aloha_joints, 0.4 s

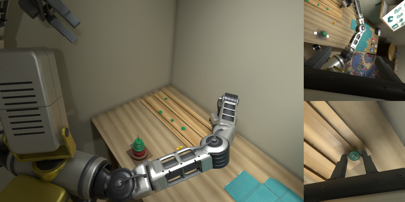R joints 109 58 -117 54 -75 87 -28, 501 -514 31, 0 0 -100, 38 -93 0, 37. L joints 157 6 -77 38 -25 103 -134, 226 -43 581, 1 -71 -70, -54 -60 59, 110. Torso joints 229. Base. Camera -180 -378 754, 73 22 -64, 29 -96 0
[2.746, 0.111, -1.340, 0.671, -0.444, 1.793, -2.342, 1.00, 1.904, 1.009, -2.050, 0.951, -1.312, 1.519, -0.495, 0.34, 0.229, 0.000, 0.000, 0.000]

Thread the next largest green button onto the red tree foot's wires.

[2.746, 0.111, -1.340, 0.671, -0.444, 1.793, -2.343, 1.00, 1.900, 1.011, -2.049, 0.954, -1.312, 1.513, -0.494, 0.34, 0.229, 0.000, 0.000, 0.000]
